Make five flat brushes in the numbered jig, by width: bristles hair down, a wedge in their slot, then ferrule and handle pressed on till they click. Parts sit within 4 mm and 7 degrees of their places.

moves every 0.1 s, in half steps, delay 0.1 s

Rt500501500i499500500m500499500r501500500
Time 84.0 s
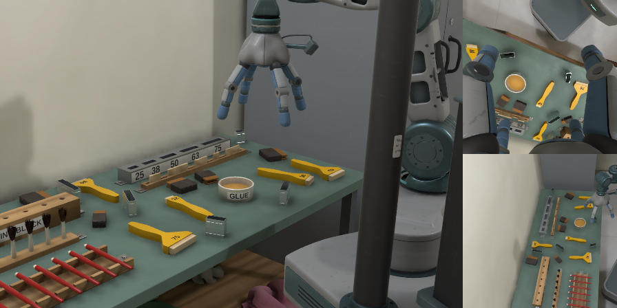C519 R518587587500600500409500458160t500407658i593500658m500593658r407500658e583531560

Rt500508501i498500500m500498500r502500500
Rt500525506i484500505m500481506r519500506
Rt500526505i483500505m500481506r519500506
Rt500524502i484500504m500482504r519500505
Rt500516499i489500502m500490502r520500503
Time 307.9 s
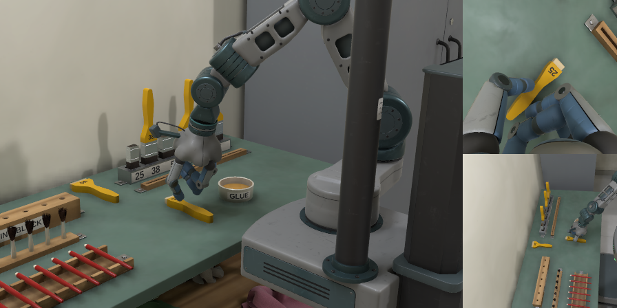C519 R478638596482596519572500569030t500475658i485500628m500524658r523500597e544529575

R497530500
R501526501
R500520503
R500510500
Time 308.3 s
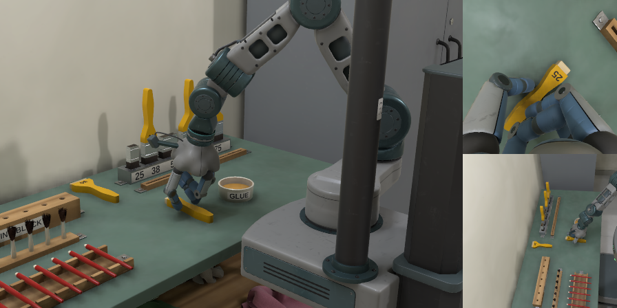C519 R477645596482596519572500569030t500475658i485500628m500524658r523500597e540531576

R500504500
hold
hold
Rt500511500m500492501
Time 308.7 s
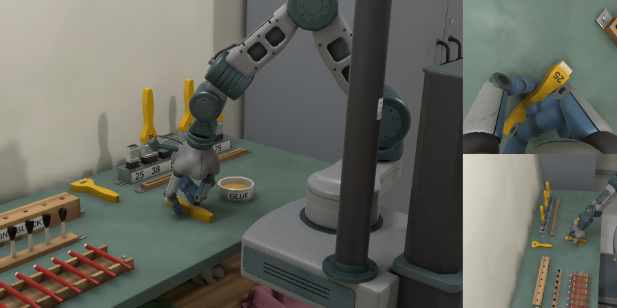C519 R477646596482596519572500569030t500475658i485500628m500524658r523500597e539532576

hold
Rm500492501
Rm500492499
Rt500502500m500490497
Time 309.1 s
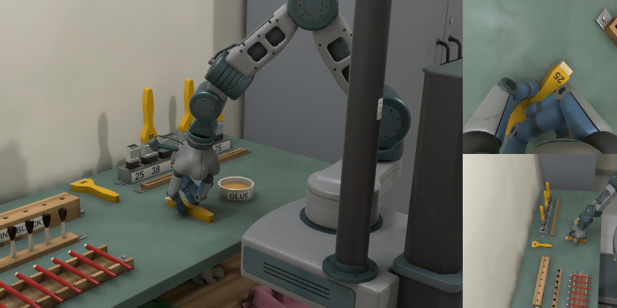C519 R477646596481596519572500569014t500485658i485500628m500518660r523500597e539532576

Rt500504499m500487495
Rt500506498
Rt500507496
Rt500509495
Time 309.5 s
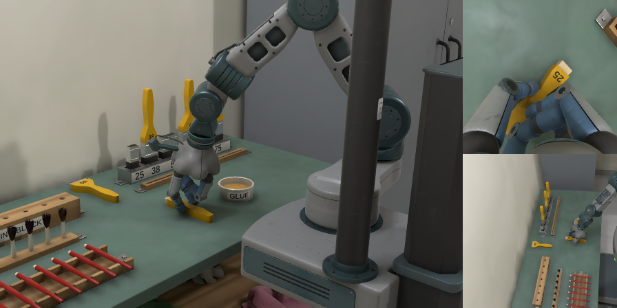C519 R478646596481596519572500569011t500485659i485500628m500515660r523500597e539532576

Rt500510494
hold
hold
R499478501501498499500
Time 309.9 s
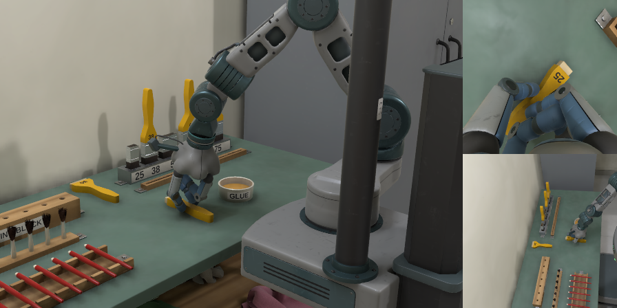C519 R477646596482596520572500569011t500486657i485500628m500516660r523500597e539532576

R497454503503492500500
R491432511511474503500
R487422521520454503500
R481428527528438500500
